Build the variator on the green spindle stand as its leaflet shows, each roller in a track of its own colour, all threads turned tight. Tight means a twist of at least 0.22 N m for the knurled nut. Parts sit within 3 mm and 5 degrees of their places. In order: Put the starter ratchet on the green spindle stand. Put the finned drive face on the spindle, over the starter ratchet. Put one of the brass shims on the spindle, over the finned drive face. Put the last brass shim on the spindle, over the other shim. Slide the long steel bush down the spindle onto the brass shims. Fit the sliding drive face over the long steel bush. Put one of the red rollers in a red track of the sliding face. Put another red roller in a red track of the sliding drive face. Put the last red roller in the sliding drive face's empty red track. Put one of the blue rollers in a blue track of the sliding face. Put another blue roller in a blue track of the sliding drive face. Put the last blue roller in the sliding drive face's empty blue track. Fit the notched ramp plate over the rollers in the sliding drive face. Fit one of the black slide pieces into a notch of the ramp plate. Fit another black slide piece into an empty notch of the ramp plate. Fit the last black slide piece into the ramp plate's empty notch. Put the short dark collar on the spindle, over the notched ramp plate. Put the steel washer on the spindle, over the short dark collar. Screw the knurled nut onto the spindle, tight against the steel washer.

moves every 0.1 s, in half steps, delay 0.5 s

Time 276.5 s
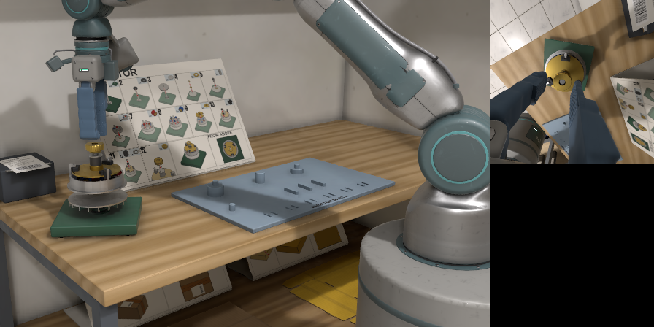C517 R428572534500600500502500600043e518494504

R504510516503414503500
R504512516503422503500
R504516511503434503500
R505528507501456502500
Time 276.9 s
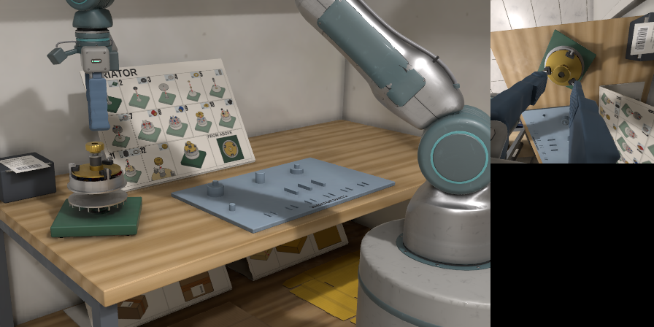C517 R428570536499600501462499592043e519494504

R503542503501476502500
R503550501
R504544499
R504526499
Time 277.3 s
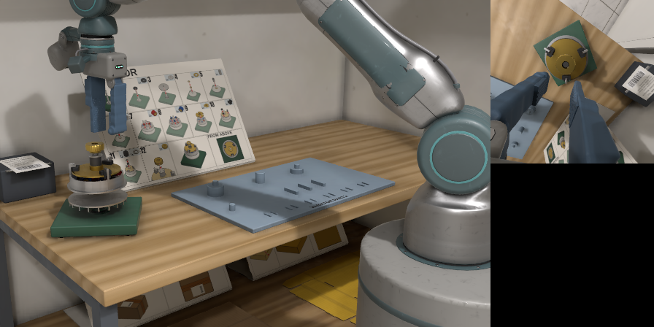C517 R429574539497600502416496554040e520493506

hold
hold
hold
hold
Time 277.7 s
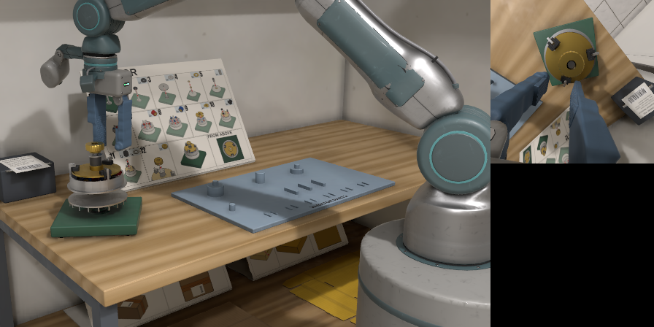C517 R429583540496600502408495540040e519494506

hold
hold
hold
hold
R503508501
